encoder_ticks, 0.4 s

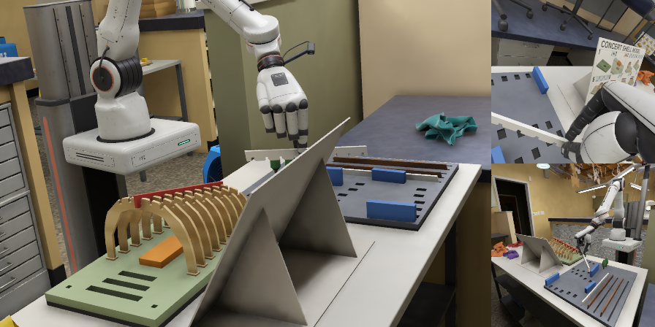R joints -14 15 115 -63 40 86, 645 56 148, 5 7 -100, 76 -65 -1, 0, tips 21 55 176, 23 77 178, 9 64 89, -14 60 80, -31 59 72. Torso joints 484. Base. Camera 1502 -1082 575, -64 70 -31, 76 65 -10
1894,2224,3357,1335,2502,3028,0,21,55,176,23,77,178,9,64,89,-14,60,80,-31,59,72,484,0,0,2048

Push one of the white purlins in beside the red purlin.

2057,2162,3405,1500,2340,2697,0,22,65,173,25,68,175,9,64,89,-14,60,80,-30,59,73,484,0,0,2048
